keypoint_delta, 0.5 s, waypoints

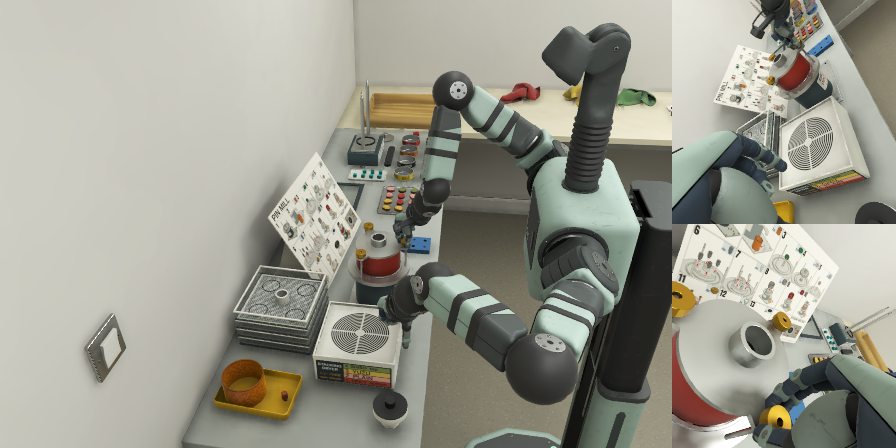R 139 904 1273, 0 100 1, -36 0 93, 16, tips 15 25 104, 20 51 105, 6 57 105, -9 36 46. L 83 825 850, 0 100 0, 31 0 -95, 41, tips 13 -2 104, 12 -76 106, 5 -37 63, -8 -34 56. Base. Camera 1118, -3 55 84, 100 5 0

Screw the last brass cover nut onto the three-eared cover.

R501500502477499515525499485t499517494i498492497m499488495r500500500 L500500501499499503502499495t499500500i500501500m500500500r500500499 B500500500
